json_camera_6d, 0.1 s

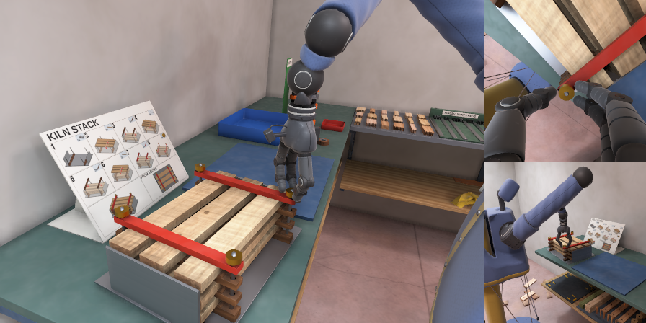R 122 66 788, -4 92 39, -28 -38 88, 31, tips 0 -27 176, 15 26 178, -15 27 178. Base. Camera 1372, 5 -92 -39
{"arm": {"position": [0.122, 0.066, 0.788], "rotation": [-0.959, 0.071, -0.273, -0.279, -0.383, 0.881], "gripper": 0.031, "thumb": [0.000, -0.027, 0.176], "index": [0.015, 0.026, 0.178], "middle": [-0.015, 0.027, 0.178]}, "base": [0.000, 0.000, 0.000]}

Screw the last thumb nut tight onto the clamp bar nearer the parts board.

{"arm": {"position": [0.124, 0.066, 0.788], "rotation": [-0.777, 0.214, -0.591, -0.628, -0.327, 0.707], "gripper": 0.029, "thumb": [0.000, -0.024, 0.176], "index": [0.015, 0.023, 0.178], "middle": [-0.015, 0.023, 0.178]}, "base": [0.000, 0.000, 0.000]}
